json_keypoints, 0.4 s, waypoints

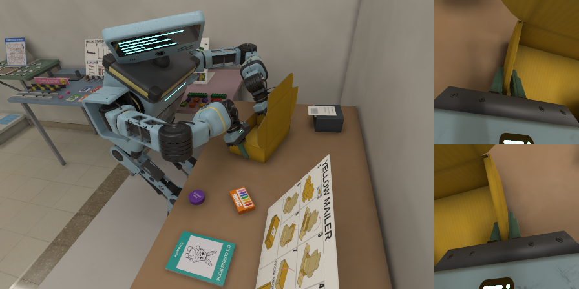R 509 -55 19, 44 -8 -90, -19 -98 0, 9. L 556 172 32, 44 -8 -89, -17 -99 0, 15. Base. Camera 814 -810 720, -40 68 -62, 90 42 -12
{"right": {"points": [456.2, -45.1, 126.2, 511.5, -41.1, 18.7, 505.9, -69.4, 18.7]}, "left": {"points": [502.9, 181.9, 139.0, 553.3, 154.9, 32.1, 559.3, 189.3, 31.9]}, "base": [0.0, 0.0, 0.000]}

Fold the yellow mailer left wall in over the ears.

{"right": {"points": [456.5, -45.3, 114.0, 513.0, -45.4, 7.7, 509.3, -65.1, 7.6]}, "left": {"points": [506.0, 184.1, 139.9, 558.9, 161.7, 33.8, 563.1, 186.6, 33.7]}}
